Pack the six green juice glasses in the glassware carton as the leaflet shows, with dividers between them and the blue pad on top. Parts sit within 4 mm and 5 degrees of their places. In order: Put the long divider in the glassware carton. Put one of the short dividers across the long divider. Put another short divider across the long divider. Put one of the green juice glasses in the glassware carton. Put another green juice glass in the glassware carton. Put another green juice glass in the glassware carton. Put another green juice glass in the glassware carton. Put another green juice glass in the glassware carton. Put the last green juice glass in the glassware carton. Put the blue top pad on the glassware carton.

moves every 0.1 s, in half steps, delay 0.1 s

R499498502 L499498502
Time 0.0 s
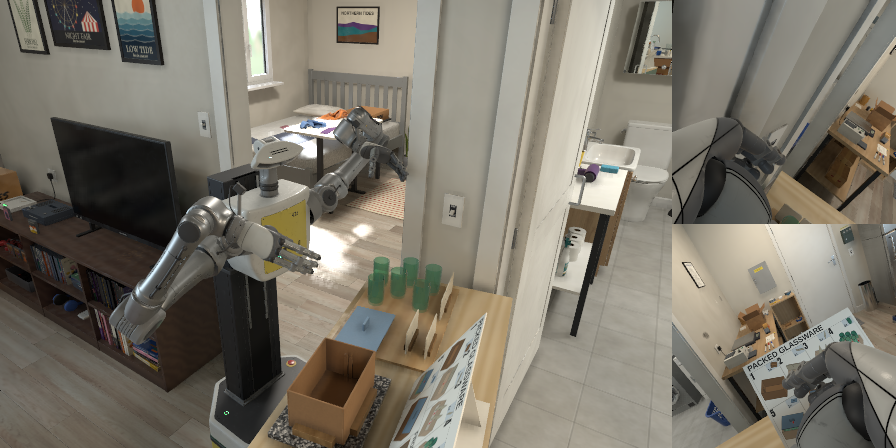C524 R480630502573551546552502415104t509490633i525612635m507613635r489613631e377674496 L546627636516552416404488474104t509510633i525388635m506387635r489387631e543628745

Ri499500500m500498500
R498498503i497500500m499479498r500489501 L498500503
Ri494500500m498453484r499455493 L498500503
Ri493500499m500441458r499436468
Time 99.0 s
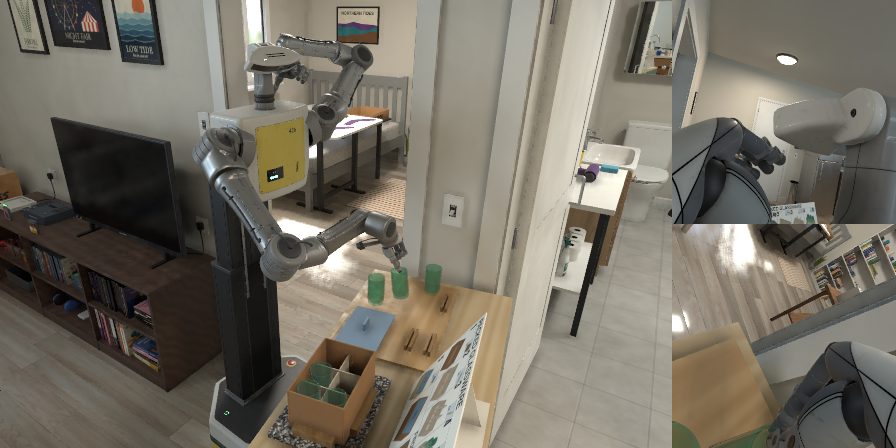C524 R555698599538592493513502599000t517543634i519556635m507547575r489544566e465648525 L459555654477548415425546547104t509510633i525388635m506387635r489387631e523547754

Rt504529485m500500497r500501497
R498494499t504529485m500500497
R496476500t504530486m500500497r500501498
R496452500t504530486m500501498
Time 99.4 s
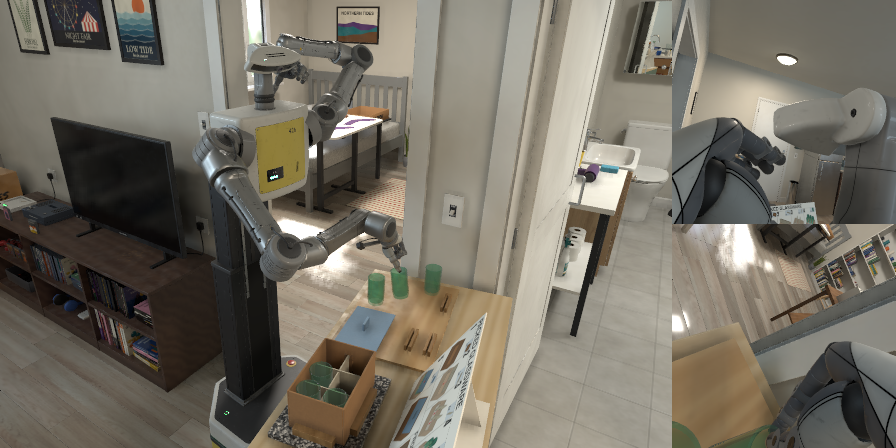C524 R554698599538592493513502599000t517543633i519555635m507547571r489545562e465648525 L459555654477548415425547547104t509510633i525388635m506387635r489387631e523548754

R496432495t504530485m500501498r500501499
R494418490500502500500t504530485m500501499
R489410475500504500500t504530485
R483408458500504500500t504530485
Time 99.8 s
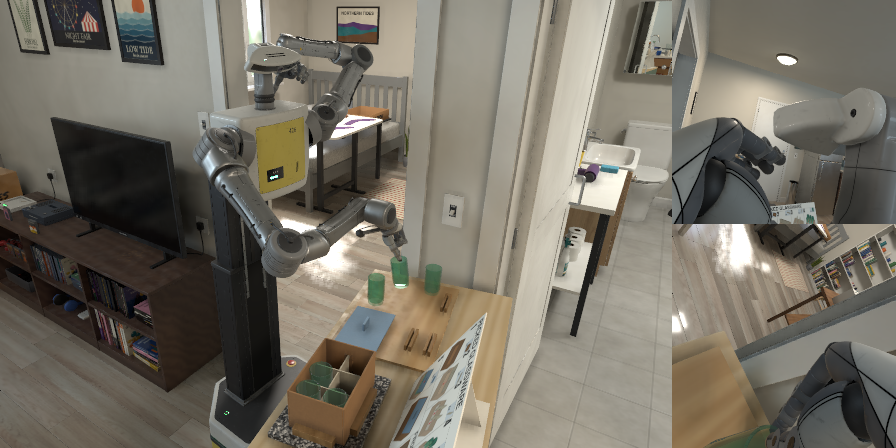C524 R554685598538592493514502599000t517543634i519555635m507548568r489546561e467642521 L459555654477548415425547547104t509510633i525388635m506387635r489387631e523548754

R476418438500504500500t504530485
R470432425500506500500t505530485
R467444414499506502500t505530485
R464456407499504502500t505530485
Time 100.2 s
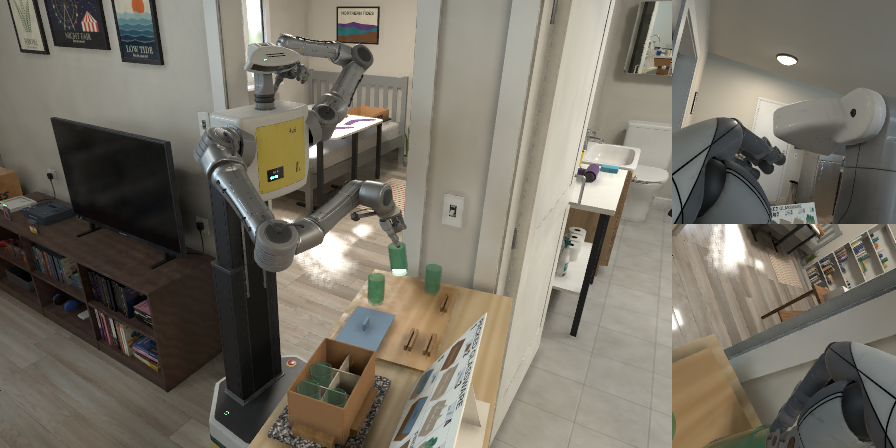C524 R550669588539592492517502599000t517543634i519555635m507548568r489546561e461631511 L459555654477548415425547547104t509510633i525388635m506387635r489387631e523547754

R463466405500504500500t505530485
R464472403500506500500t505530485
R463478400499506502500t505530485
R461484399499504502500t505530485
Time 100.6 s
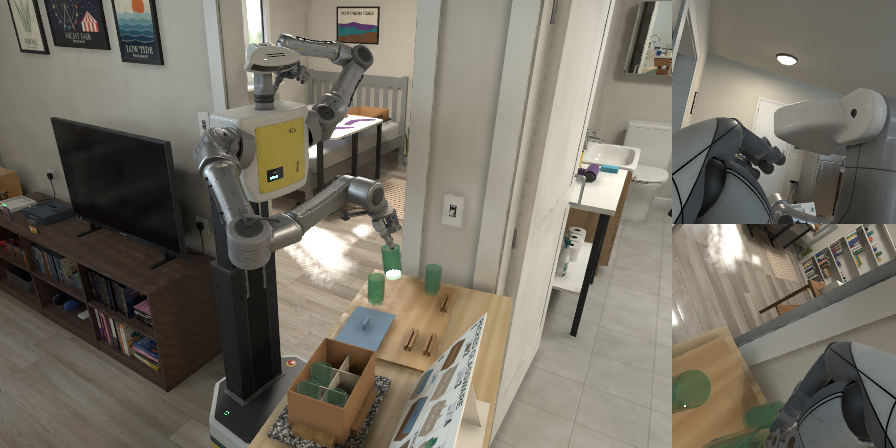C524 R542659565538592490521502598000t517543634i519555635m507548568r489546561e447623500 L459555654477548415425547547104t509510633i525388635m506387635r489387631e523548754

R461488399499504502500t505530485
R461490399499506502500t505530485
R461494399500506500500t505530485
R463498400500506500500t505530485
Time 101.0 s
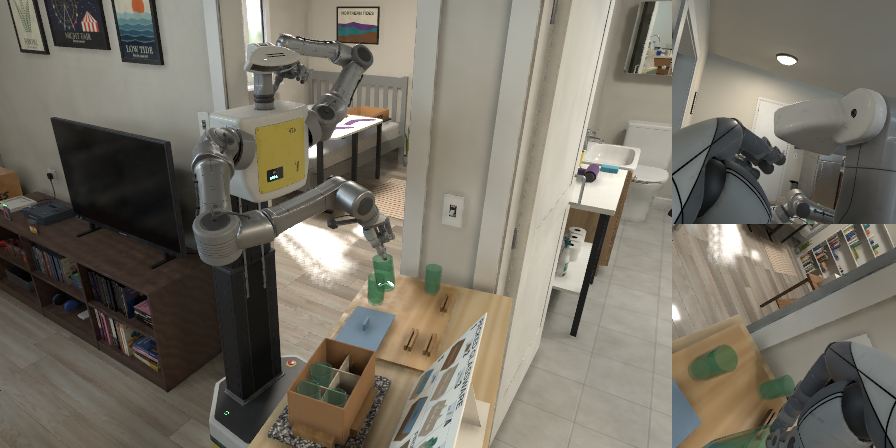C524 R534657543538592488525502597000t517543634i519555635m507548568r489546561e431617493 L458555654477548415425547547104t509510633i525388635m506387635r489387631e523548754

R463502400499504502500t505530485
R463502400499504502500
R462504402499506502500
R464506403499506502500
